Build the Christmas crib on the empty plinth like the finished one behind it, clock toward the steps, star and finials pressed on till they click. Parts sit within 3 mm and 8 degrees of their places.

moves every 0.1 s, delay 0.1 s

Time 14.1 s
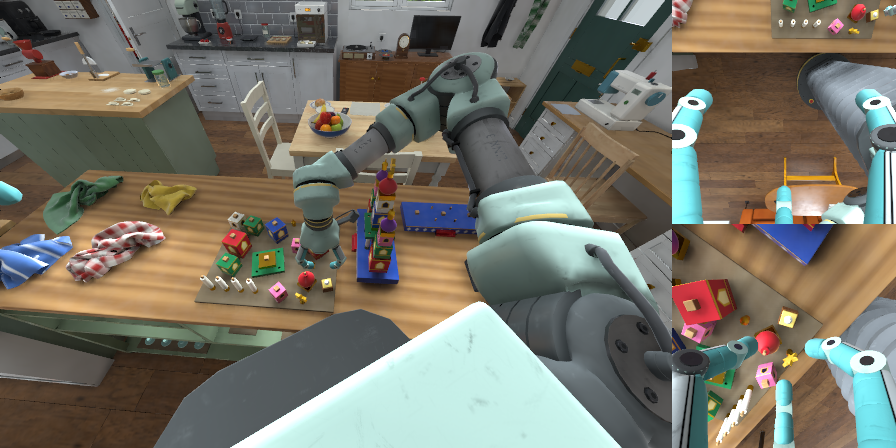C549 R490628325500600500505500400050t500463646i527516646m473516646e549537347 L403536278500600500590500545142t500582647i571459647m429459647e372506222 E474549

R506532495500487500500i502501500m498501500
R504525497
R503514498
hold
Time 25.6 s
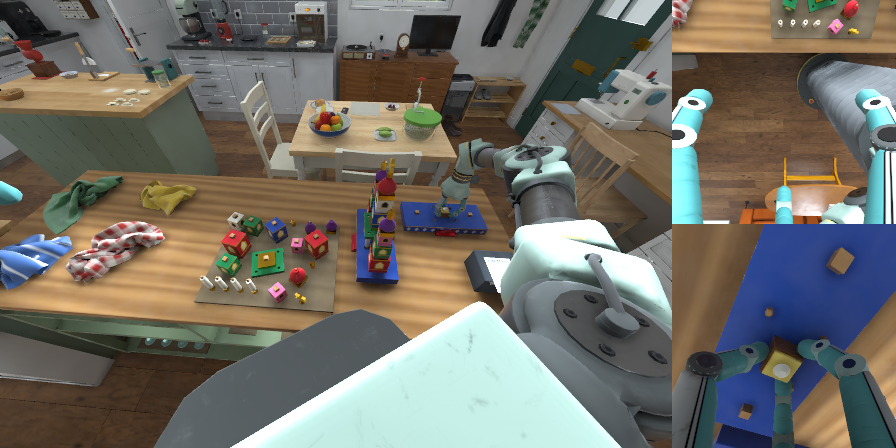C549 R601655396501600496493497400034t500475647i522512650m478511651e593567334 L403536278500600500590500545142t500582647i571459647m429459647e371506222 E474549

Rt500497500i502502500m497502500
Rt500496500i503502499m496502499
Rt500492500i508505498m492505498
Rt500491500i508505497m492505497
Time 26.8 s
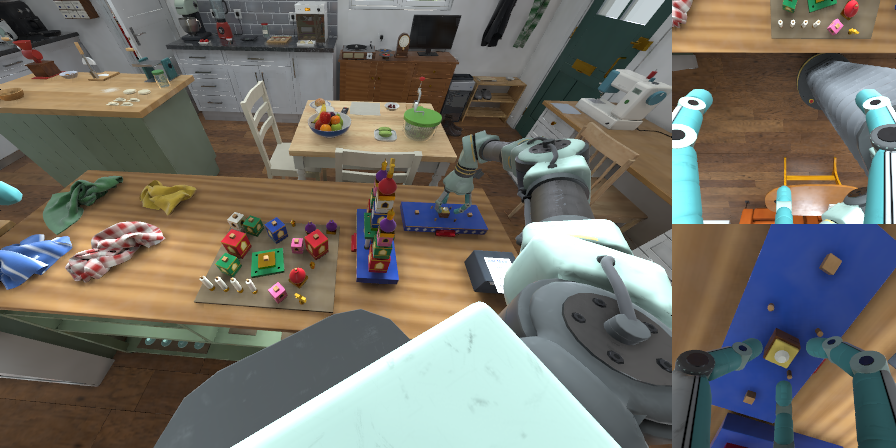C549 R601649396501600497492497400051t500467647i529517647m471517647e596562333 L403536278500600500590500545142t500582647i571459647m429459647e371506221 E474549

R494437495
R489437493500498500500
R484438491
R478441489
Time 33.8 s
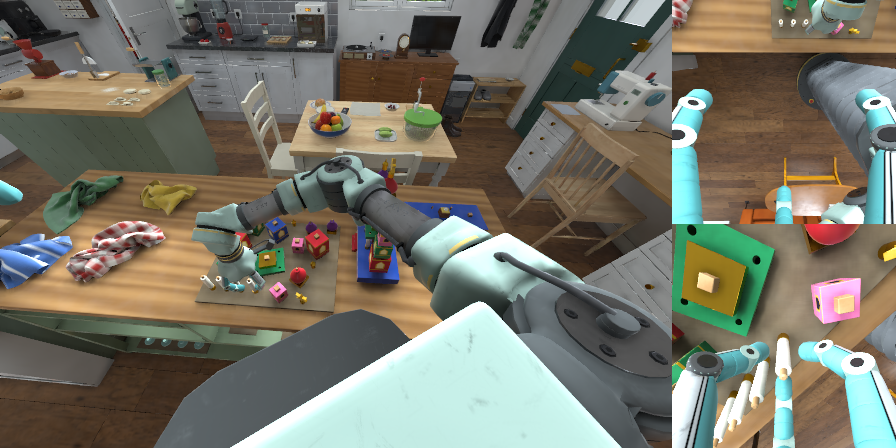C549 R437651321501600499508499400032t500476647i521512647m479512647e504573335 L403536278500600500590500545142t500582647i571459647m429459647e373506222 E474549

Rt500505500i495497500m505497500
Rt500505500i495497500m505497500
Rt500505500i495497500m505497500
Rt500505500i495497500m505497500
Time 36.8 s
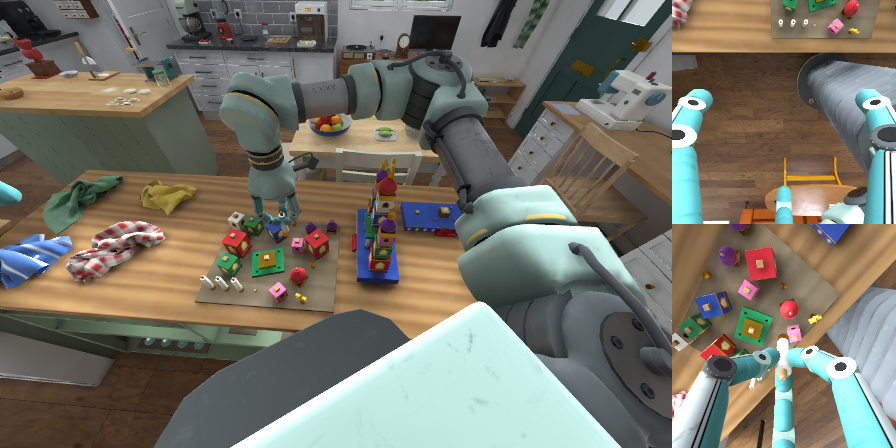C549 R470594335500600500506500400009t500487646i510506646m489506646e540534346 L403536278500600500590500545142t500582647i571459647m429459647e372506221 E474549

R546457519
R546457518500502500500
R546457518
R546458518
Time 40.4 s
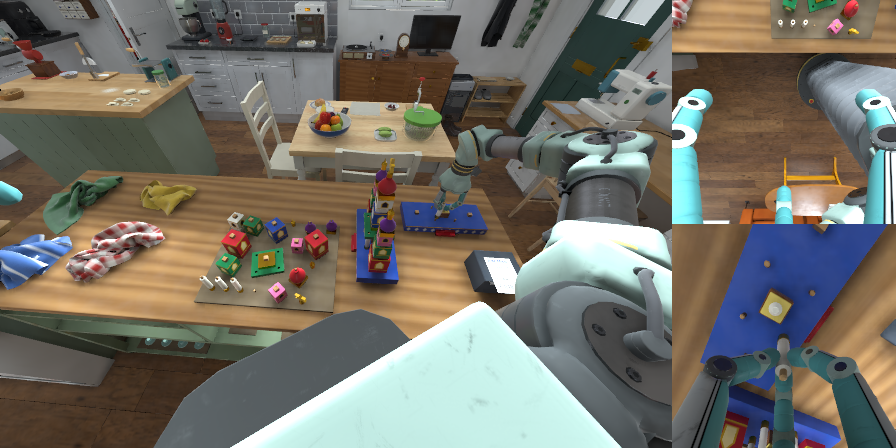C549 R592641390500600500495500400009t500487646i510506646m489506646e606555325 L403536278500600500590500545142t500582647i571459647m429459647e371506221 E474549

hold
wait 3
R498497498
R497497497
Rm518488488
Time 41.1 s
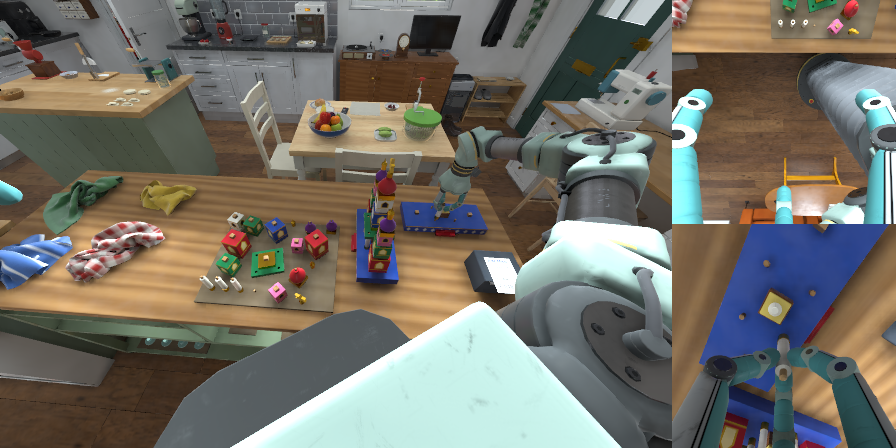C549 R592642390500600500495500400009t500487646i510506646m489506646e606555325 L403536278500600500590500545142t500582647i571459647m429459647e371506222 E474549

R499498498
hold
hold
R500499499
R500500499
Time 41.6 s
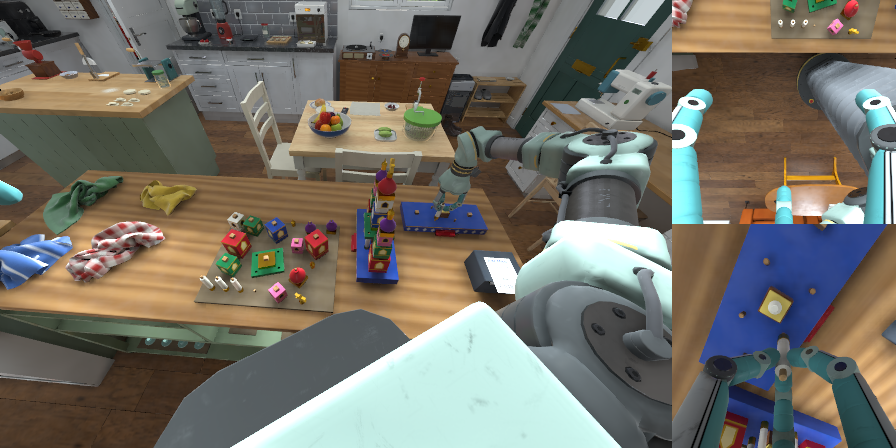C549 R592641389500600500495500400009t500487646i510506646m489506646e606555325 L403536278500600500590500545142t500582647i571459647m429459647e371506222 E474549

R500502499
R499502498
R499503498
R500504498
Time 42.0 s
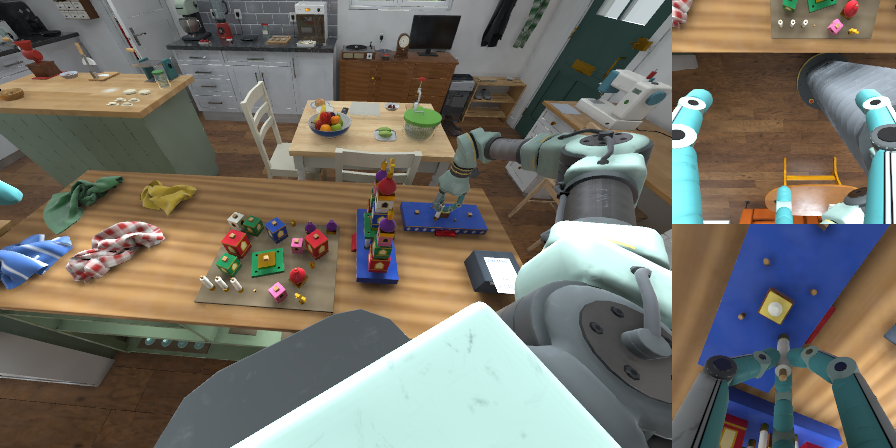C549 R592643390500600500495500400009t500487646i510506646m489506646e606555326 L403536278500600500590500545142t500582647i571459647m429459647e371506222 E474549

R500504498
R500502498
R499500499
hold
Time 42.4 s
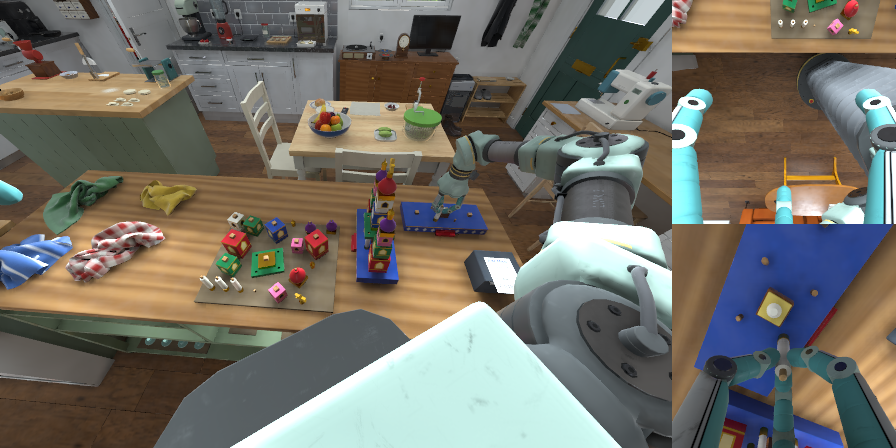C549 R592645389500600500495500400009t500487646i510506646m489506646e606556326 L403536278500600500590500545142t500582647i571459647m429459647e371506222 E474549

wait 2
Rt500512494i487490492m514491492
Rt500504498i495497497m505497497
Rt500499500i501500500m499500500
R500498498t500498500i502501500m498501500
Rt500497500i503502500m497501500
Rt500496500i503502500m497502500
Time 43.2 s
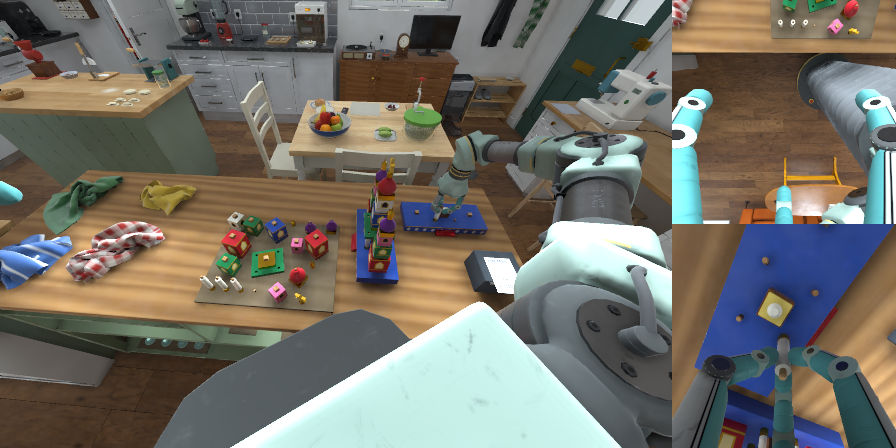C549 R592645390500600500495500400012t500485646i512507647m488507647e605556326 L403536278500600500590500545142t500582647i571459647m429459647e371506222 E474549

Rt500493500i506504500m494504500
Rt500495500
hold
Ri502501500
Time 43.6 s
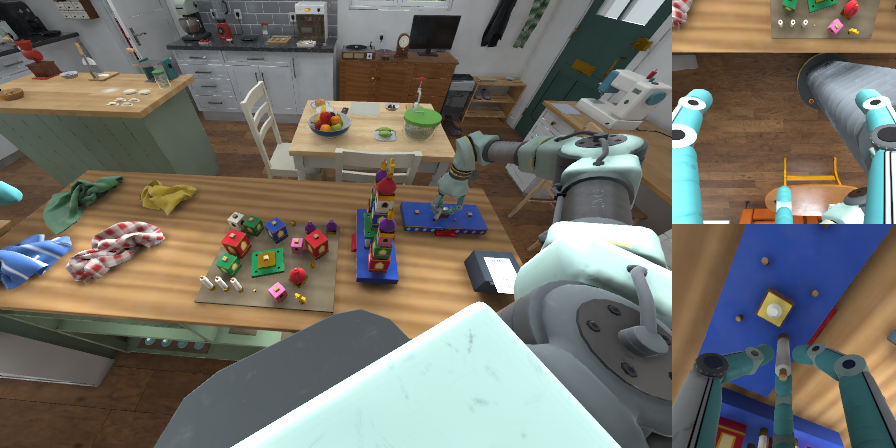C549 R592645390500600500495500400024t500479646i517510646m482510646e605556326 L403536278500600500590500545142t500582647i571459647m429459647e371506222 E474549

R499496498
R498486498
R495473497
R490458495
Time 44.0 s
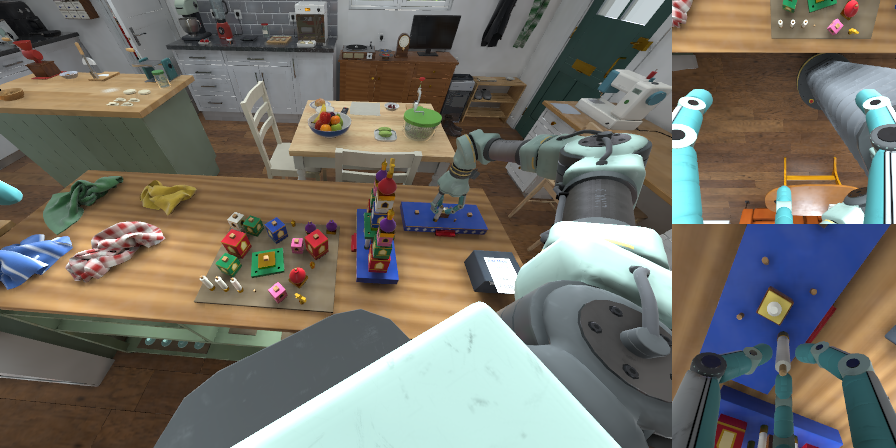C549 R591642389500600500495500400027t500478646i519511646m481511646e606556326 L403536278500600500590500545142t500582647i571459647m429459647e371506221 E474549

R484449492500499499500
R479443490500497499500
R476441489500496500500e503479496
R474441488500496500500e501479497
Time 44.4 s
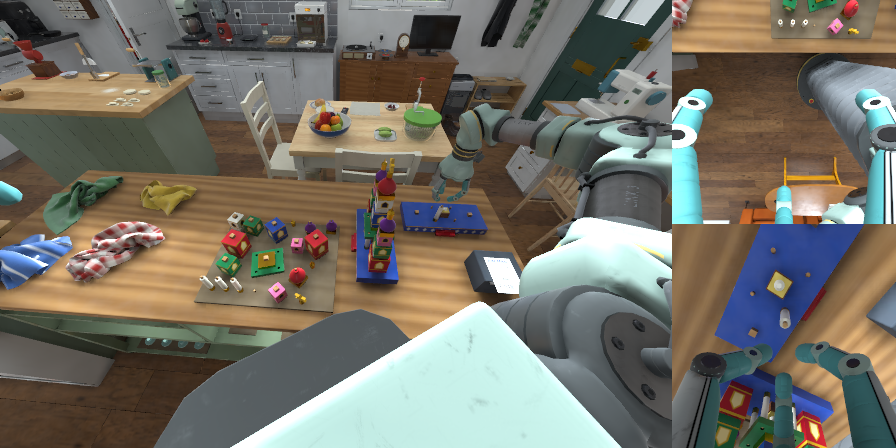C549 R585624387501600501497501400028t500478646i519511646m481511646e609550322 L403536278500600500590500545142t500582647i571459647m429459647e371506222 E474549

R474442488500496500500e499478498
R473443488499496500500
R473442488499496500500
R472443488499496500500
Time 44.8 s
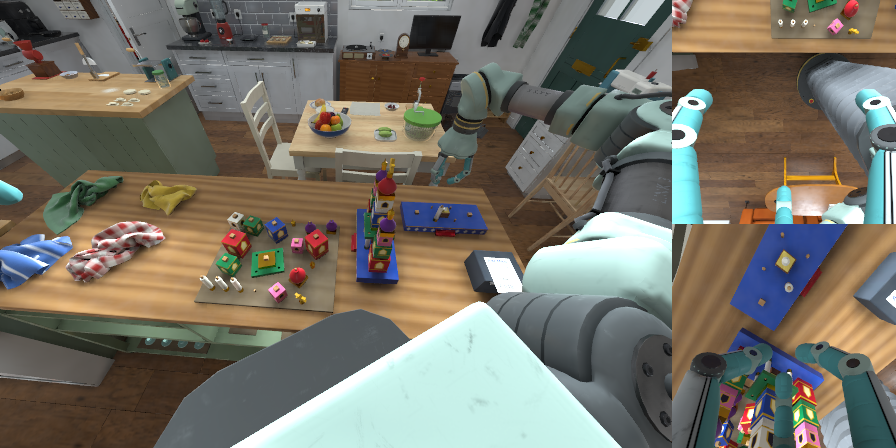C549 R577605384501600501502501400028t500478646i519511646m481511646e611542321 L403536278500600500590500545142t500582647i571459647m429459647e371506222 E474549

R472443488500496500500
R469445486500496500500
R466447485500496500500
R460453482499496500500
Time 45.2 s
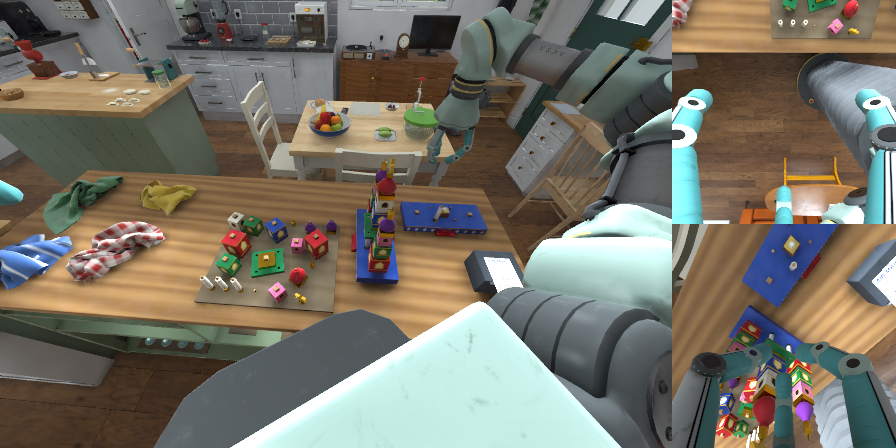C549 R567585379501600501507501400028t500478646i519511646m481511646e608534322 L403536278500600500590500545142t500582647i571459647m429459647e371506222 E474549

R455459481499496500500
R450468479500496500500
R446476477500496500500
R443485476500496500500e471483514
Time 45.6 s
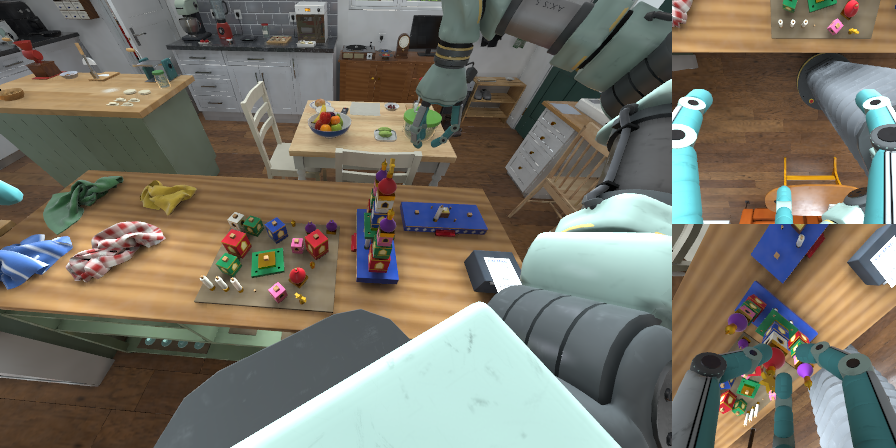C549 R551569373501600501512500401028t500478646i519511646m481511646e600524325 L403536278500600500590500545142t500582647i571459647m429459647e372506222 E474549

R442492475499496501500e469486515
R442498475500496501500
R442503475500496501500
R443508476500496500500
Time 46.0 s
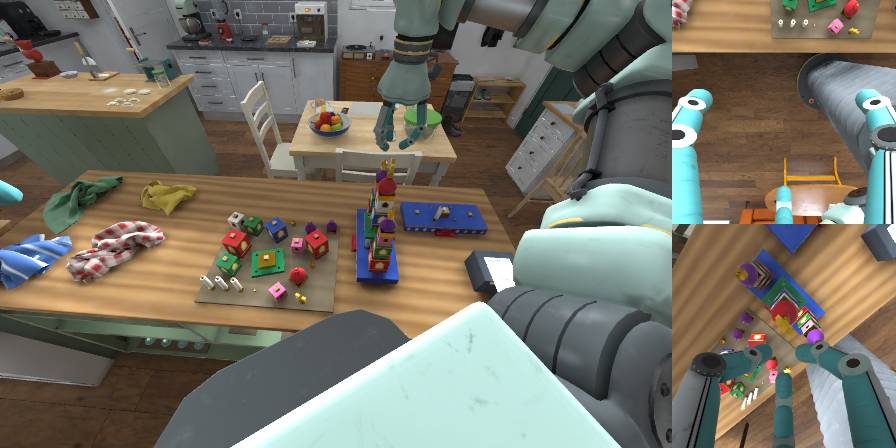C549 R527566363501600501518501402028t500478646i519511646m481511646e590519330 L403536278500600500590500545142t500582647i571459647m429459647e372506222 E474549

R444513477499496500500
R445518477499496501500
R447522477500496501500
R449527478500496501500
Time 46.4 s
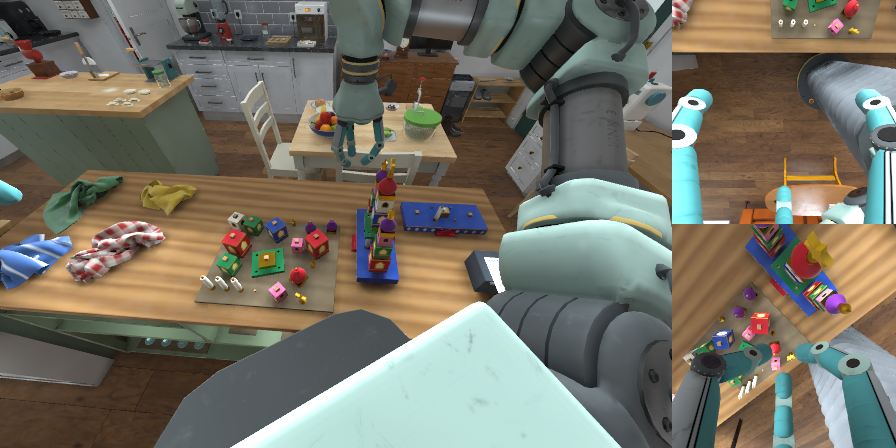C549 R506571355501600500523500403028t500478646i519511646m481511646e576519336 L403536278500600500590500545142t500582647i571459647m429459647e372506222 E474549

R451531479500496501500
R453535480500496501500
R455537480500496501500
R456538480500496501500
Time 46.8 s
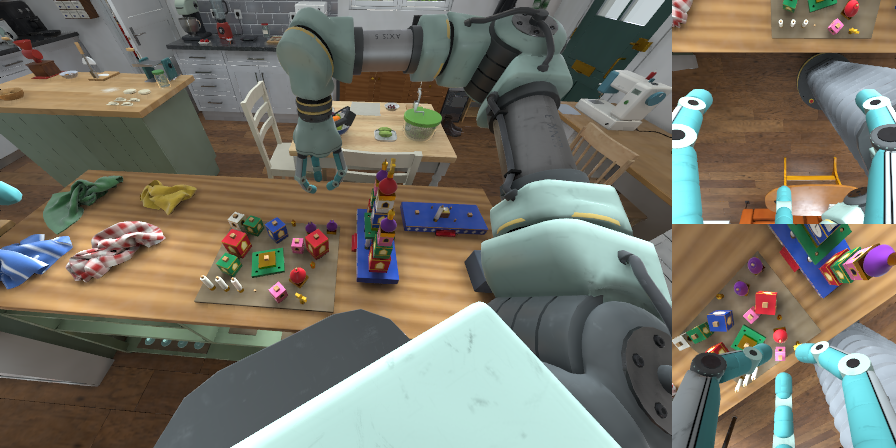C549 R488584347501600500528500404028t500478646i519511646m481511646e560524342 L403536278500600500590500545142t500582647i571459647m429459647e372506222 E474549

R456538481500496501500
R455538481500496500500
R455538481500496500500
R455538480500496501500
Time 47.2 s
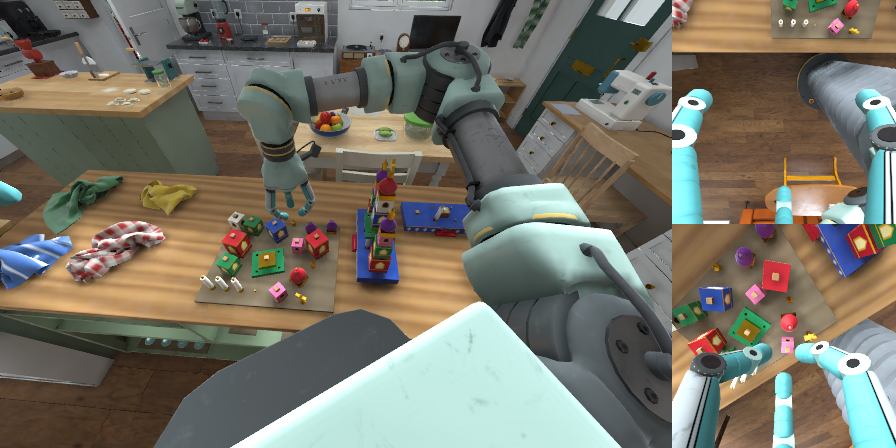C549 R470598340501600500533500406028t500478646i519511646m481511646e543532346 L403536278500600500590500545142t500582647i571459647m429459647e372506221 E474549

R456538481500496501500
R456538481500496501500
R456538482501496501500
R456538481500496501500
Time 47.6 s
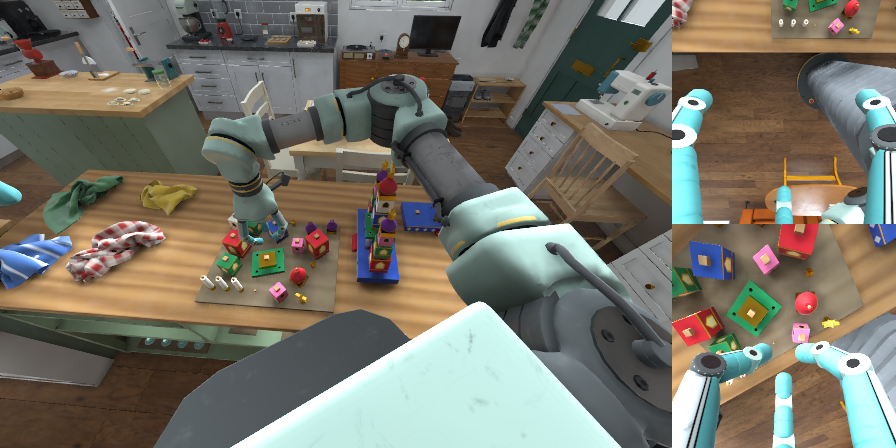C549 R453613333501600500538499407028t500478646i519511646m481511646e524542345 L403536278500600500590500545142t500582647i571459647m429459647e372506221 E474549

R457537481500496501500
R459536482500496501500
R461535483501496500500
R466532486501496501500
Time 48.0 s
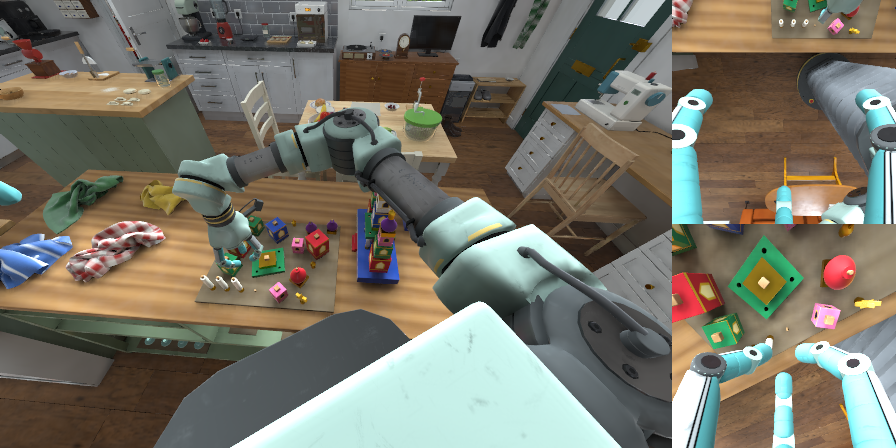C549 R437628326500600499543499410028t500478646i519511646m481511646e507553339 L403536278500600500590500545142t500582647i571459647m429459647e373506222 E474549

R473528487500497501500
R481523491500498501500
R488519494
R494511497
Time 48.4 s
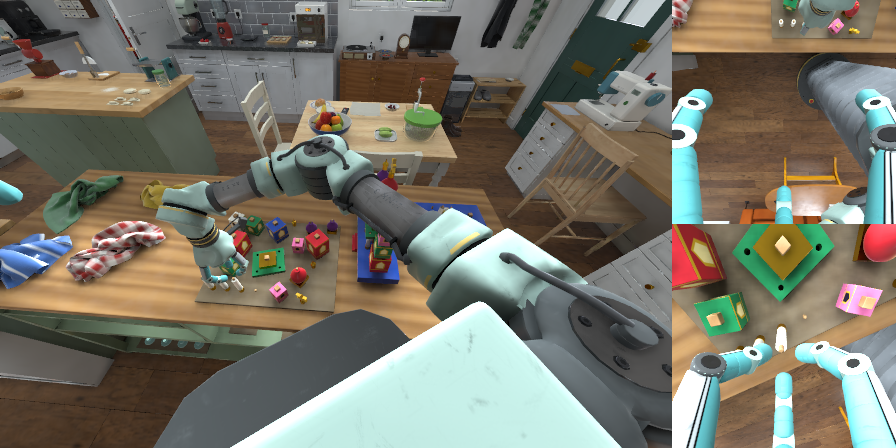C549 R427638322501600500546499411028t500478646i519511646m481511646e496561332 L403536278500600500590500545142t500582647i571459647m429459647e373506222 E474549

hold
hold
R502499499
hold
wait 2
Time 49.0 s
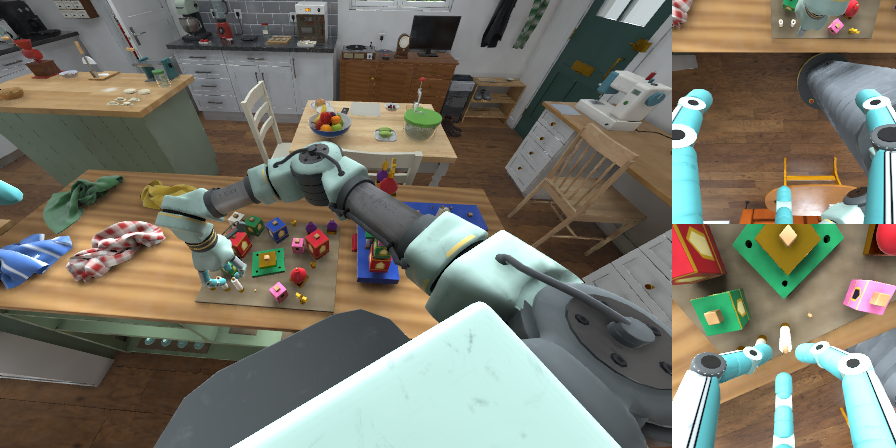C549 R426641321500600500546500411028t500478646i519511646m481511646e493563330 L403536278500600500590500545142t500582647i571459647m429459647e373506222 E474549

R503498500
R504499500
hold
hold
hold
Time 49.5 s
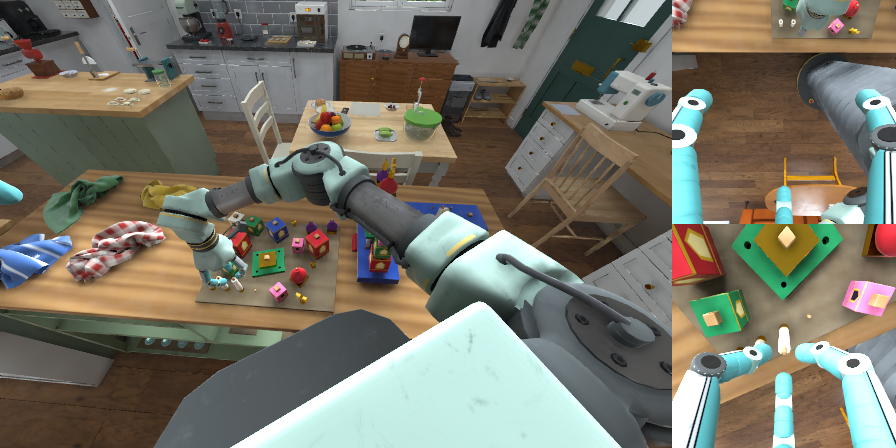C549 R426641322500600500546500411028t500478646i519511646m481511646e494563331 L403536278500600500590500545142t500582647i571459647m429459647e373506222 E474549

R502510500
R502522500
R502526499
R501521499
R501511499
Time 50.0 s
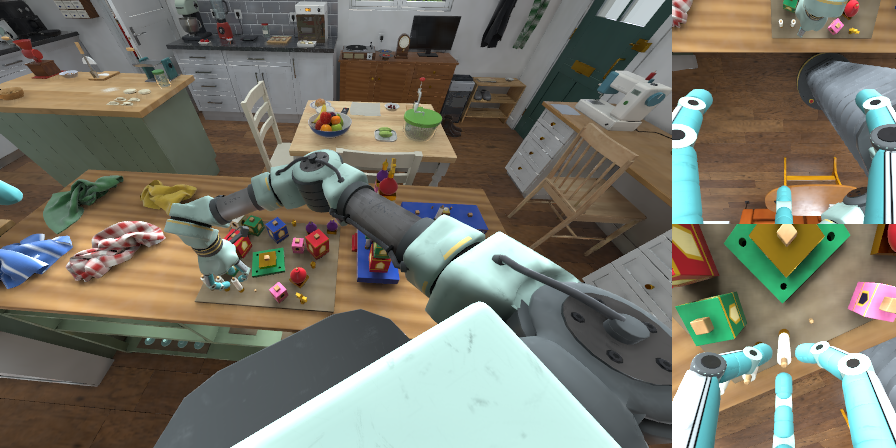C549 R426646322500600500546500411028t500478646i519511646m481511646e494568330 L403536278500600500590500545142t500582647i571459647m429459647e373506222 E474549

hold
R502499499
hold
hold
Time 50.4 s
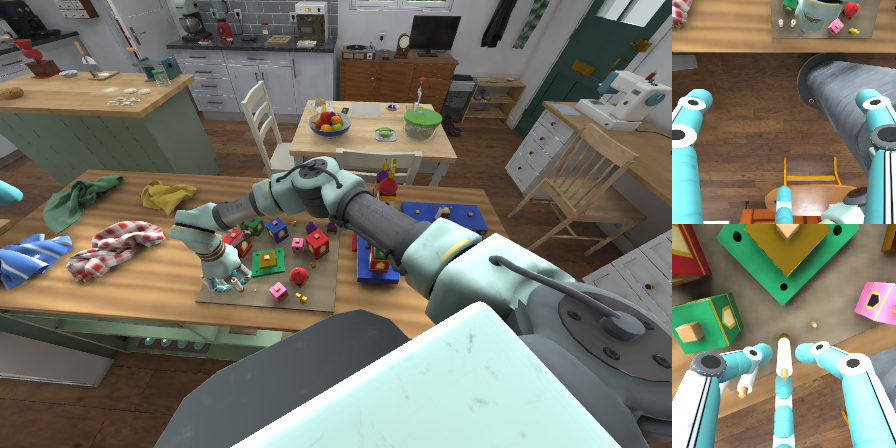C549 R426651322500600500546500411028t500478646i519511646m481511646e493570329 L403536278500600500590500545142t500582647i571459647m429459647e373506222 E474549

Rt500504500i497498500m504498500
Ri496498500
Rt500504500i496498500m504498500
Rt500504500i496497500m504498500
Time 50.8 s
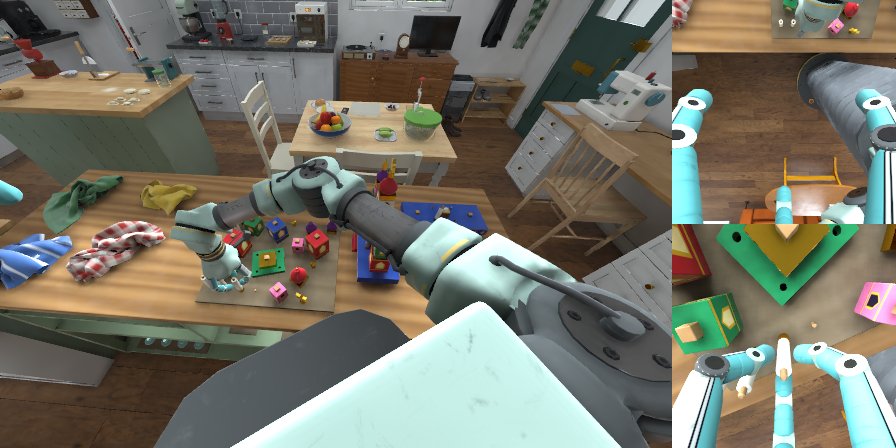C549 R426651322500600500546500411021t500481646i516509647m483509647e493570329 L403536278500600500590500545142t500582647i571459647m429459647e373506222 E474549

Rt500504500i496497500m504498500
Rt500504500i496497500m504498500
Rt500504500i495498500m504497500
Rt500504500i497499500m505497500
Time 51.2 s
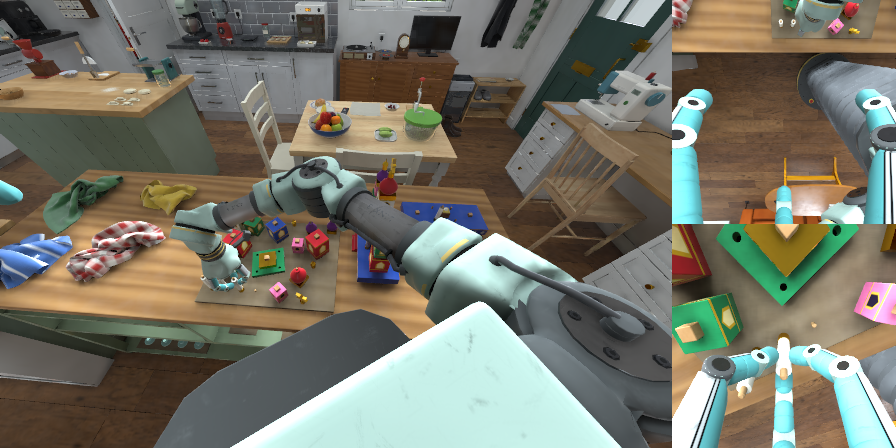C549 R426651322500600500546500411012t500486647i512507647m487507647e493570329 L403536278500600500590500545142t500582647i571459647m429459647e373506222 E474549

Rt500505498i493496496m507496496
Rt500510494i485491490m515492490
Rt500515491i479488485m520488485
Ri481489486
Ri481490487m519489487
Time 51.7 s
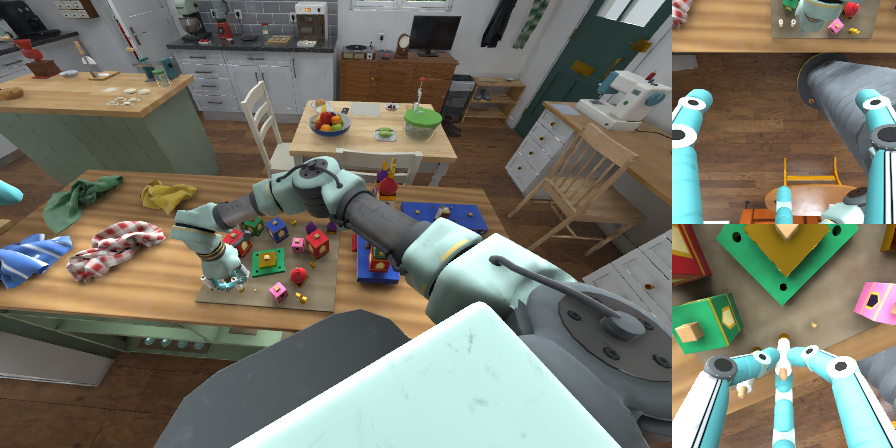C549 R426651322500600500546500411009t500487646i511506646m489506646e493570329 L403536278500600500590500545142t500582647i571459647m429459647e373506222 E474549

hold
Ri482490488
hold
R502496500
R502484500
R504469500
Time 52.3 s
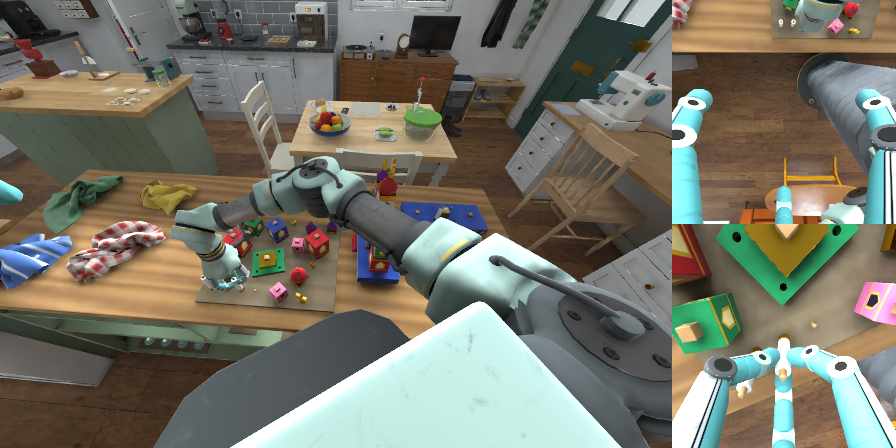C549 R426651322500600500546500411009t500487646i511505646m489506646e493570329 L403536278500600500590500545142t500582647i571459647m429459647e373506222 E474549

R508454501
R514445503
R520442506500499500500
R527443508
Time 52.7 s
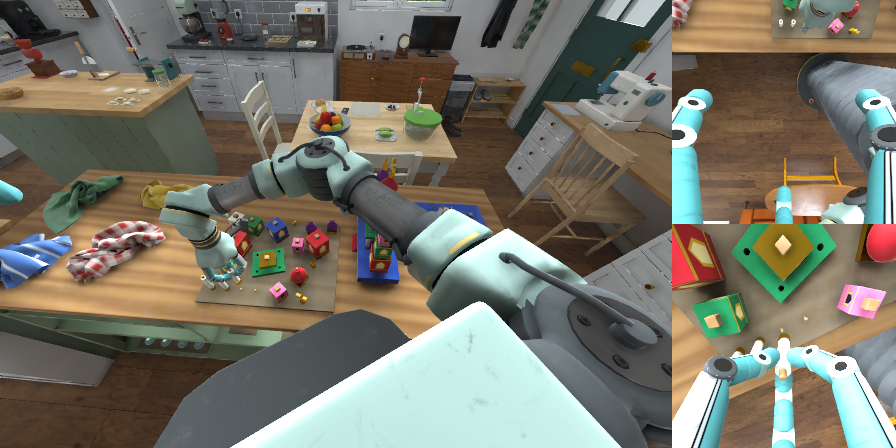C549 R428639322500600500546500411009t500487646i511505646m489506646e497560333 L403536278500600500590500545142t500582647i571459647m429459647e373506222 E474549

R534447511
R539451513500499500500
R543456514500498500500
R546459515
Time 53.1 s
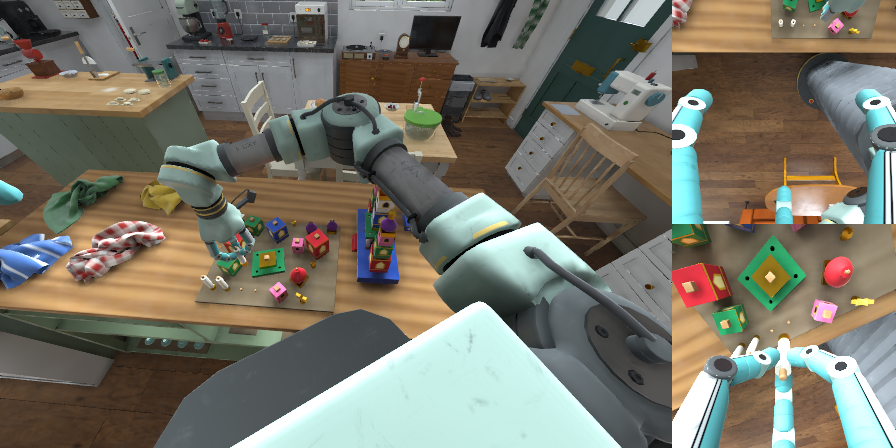C549 R439616327499600500547501412009t500487646i511505646m489506646e508545339 L403536278500600500590500545142t500582647i571459647m429459647e373506222 E474549

R548461516
R549462516499499500500
R549463516
R549462516500499499500
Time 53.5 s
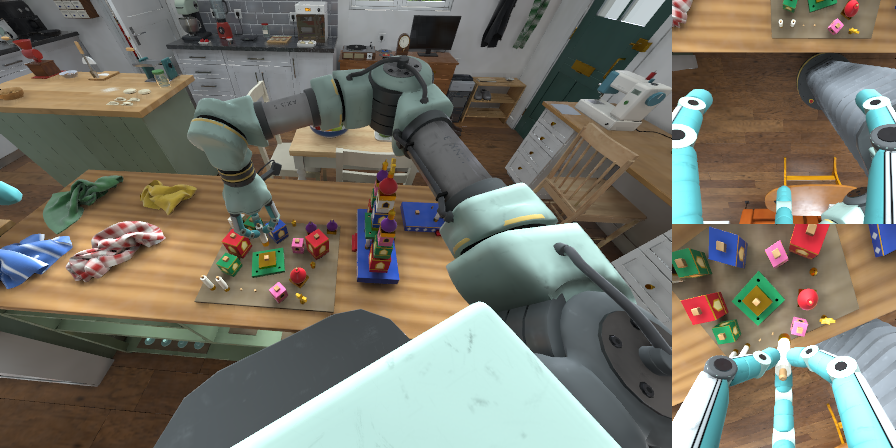C549 R456602333499600500549501413009t500487646i511505646m489506646e526535344 L403536278500600500590500545142t500582647i571459647m429459647e372506222 E474549

R549462516500499499500
R549462516500499499500
R549463516500499500500
R548462516500499500500
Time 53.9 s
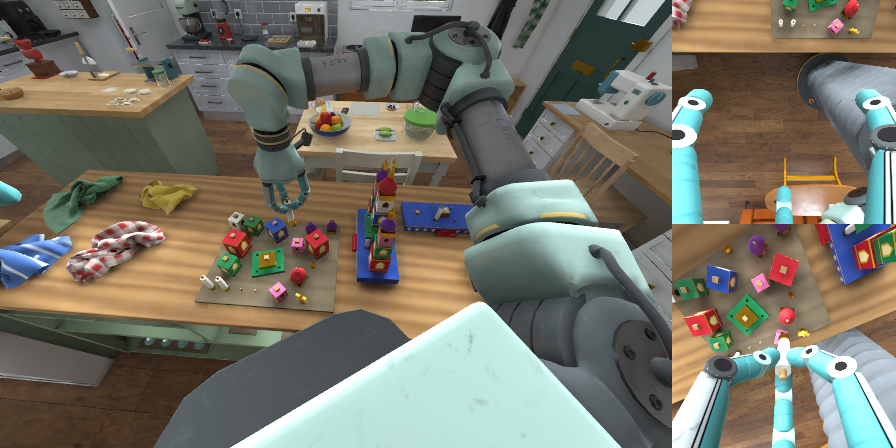C549 R472590338499600500550500413009t500487646i511505646m489506646e545526344 L403536278500600500590500545142t500582647i571459647m429459647e372506221 E474549

R548462516500499500500
R549462515500499500500
R549463515
R549463516500498499500
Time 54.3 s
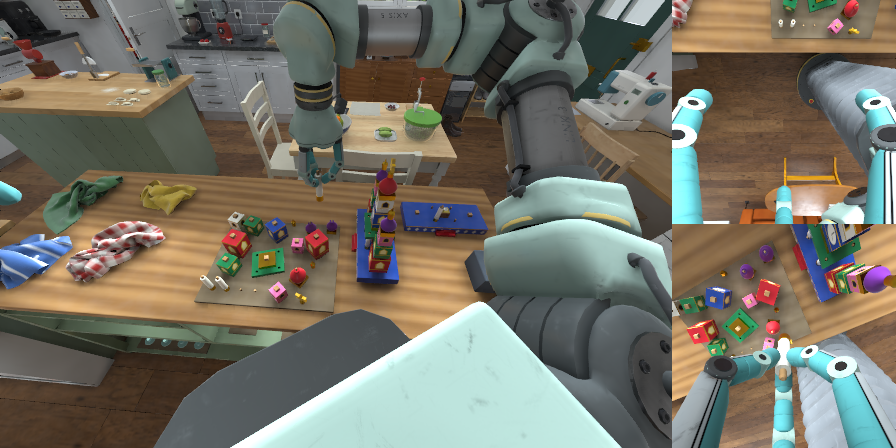C549 R491574346499600500551501414009t500487646i511505646m489506646e563519340 L403536278500600500590500545142t500582647i571459647m429459647e372506221 E474549

R549465516
R550467517
R552471517500499500500
R555475518
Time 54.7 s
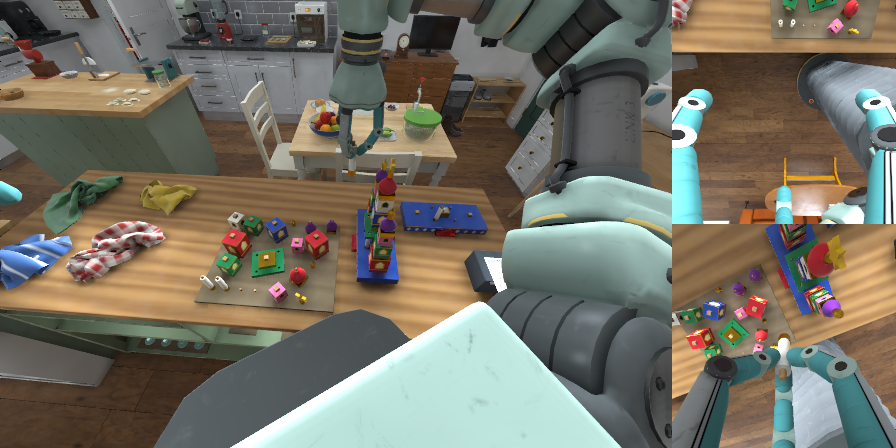C549 R510561352499600500553500415009t500487646i511505646m489506646e577514333 L403536278500600500590500545142t500582647i571459647m429459647e372506222 E474549

R557481519501499500500
R558488519
R558497519501499499500
R557506519500498499500
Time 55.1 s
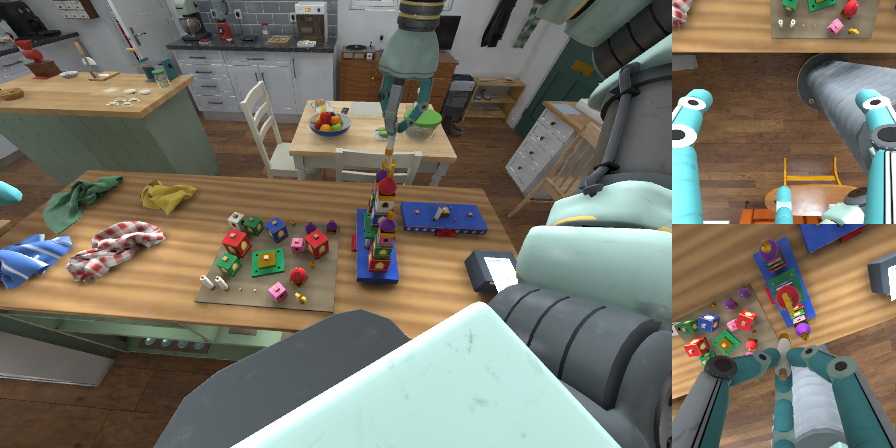C549 R530554360498600500553501415009t500487646i511505646m489506646e591513326 L403536278500600500590500545142t500582647i571459647m429459647e372506222 E474549

R555515518
R553524517
R549531516501499500500
R546537515t500515492i482491489
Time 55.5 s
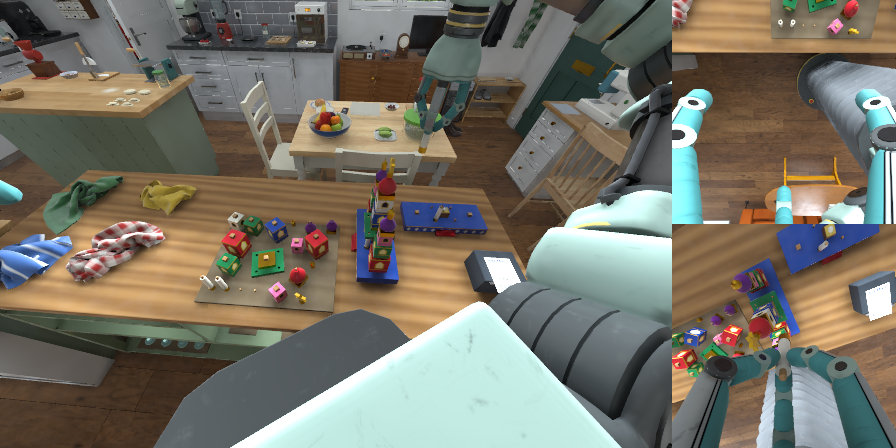C549 R548558367499600500555501416009t500487646i511505646m489506646e602519321 L403536278500600500590500545142t500582647i571459647m429459647e372506222 E474549

R543540514
R541543513500499500500
R539544512
R538545512
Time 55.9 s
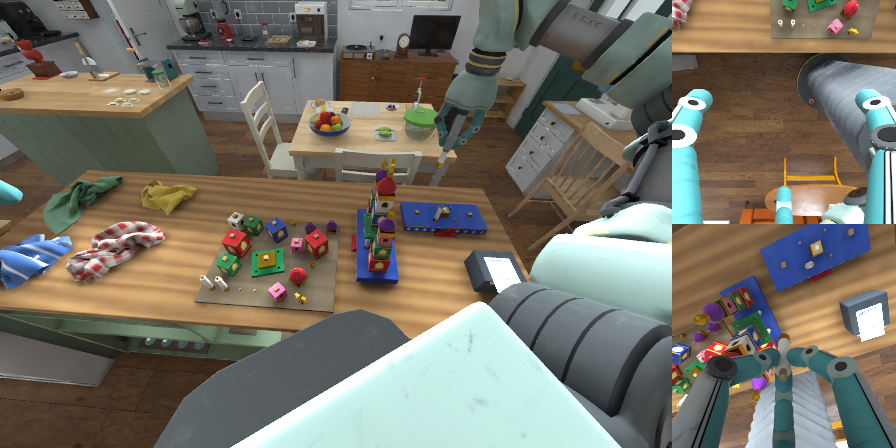C549 R567574374498600500556501417009t500487646i511506646m489506646e610530318 L403536278500600500590500545142t500582647i571459647m429459647e371506222 E474549

R538545512501499499500
R539545512501498499500
R539544512e506523498
R538544512e503521501
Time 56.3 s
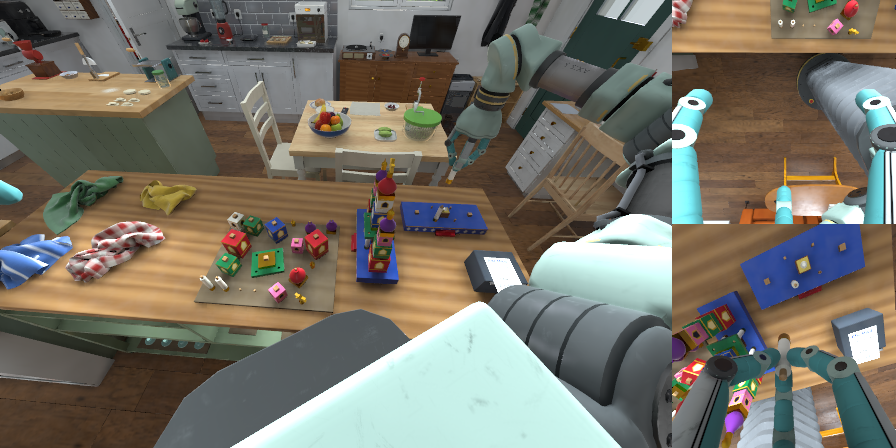C549 R582592379498600500557501418009t500487646i511506646m489506646e615539316 L403536278500600500590500545142t500582647i571459647m429459647e371506222 E474549

R538545511501499500500
R537545511
R535547511501499500500
R532548510
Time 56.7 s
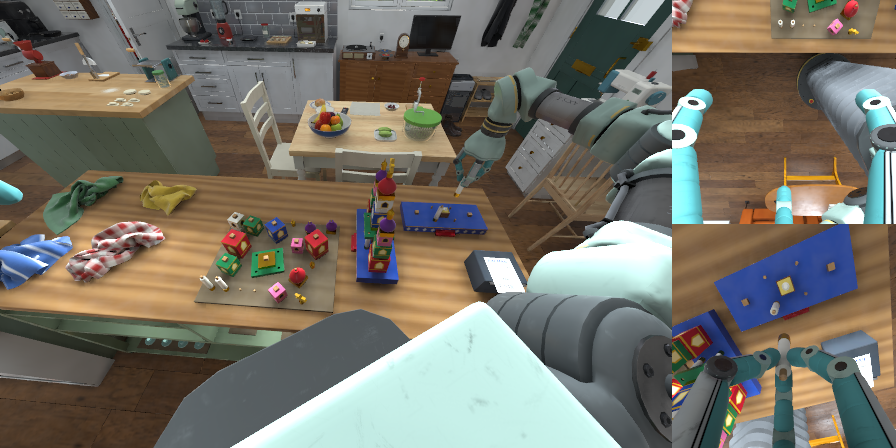C549 R596610384498600500558501419009t500487646i511506646m489506646e616546315 L403536278500600500590500545142t500582647i571459647m429459647e371506222 E474549

R527547508501499500500
R522545506501499500500
R515540504501499500500
R510535502501499500500
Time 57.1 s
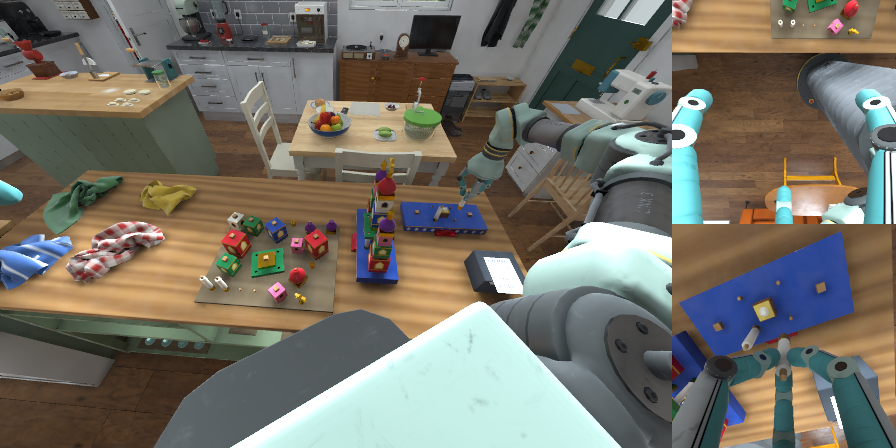C549 R607628388498600500559502420009t500487646i511506646m489506646e613551319 L403536278500600500590500545142t500582647i571459647m429459647e371506222 E474549

R505527501
R502520499
R500511499
hold
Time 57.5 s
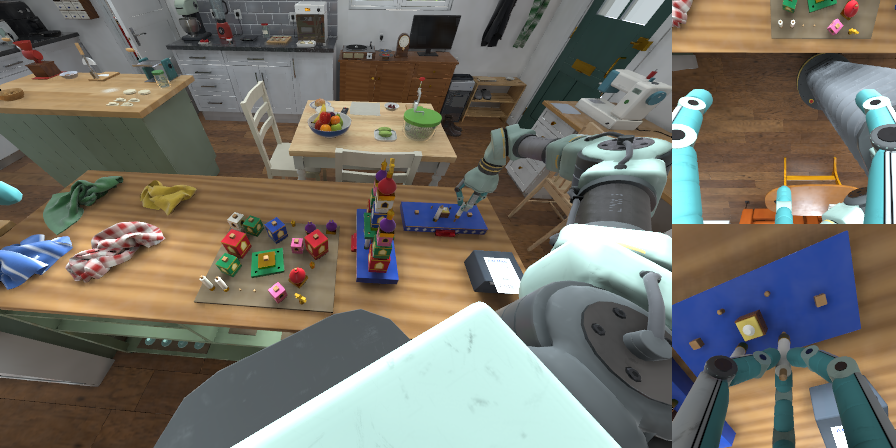C549 R610639389498600501560502420009t500487646i511506646m489506646e610556322 L403536278500600500590500545142t500582647i571459647m429459647e371506221 E474549

R500499498500500500500
R499497498
hold
hold
R498498497500500499500
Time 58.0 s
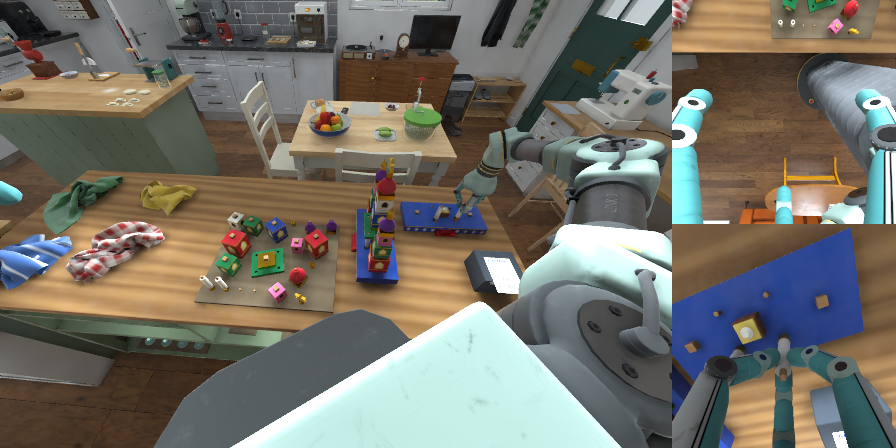C549 R610641389498600501560502420009t500487646i511506646m489506646e609556323 L403536278500600500590500545142t500582647i571459647m429459647e371506222 E474549

R496499497
R497501497501500499500
R499503498
R500505498
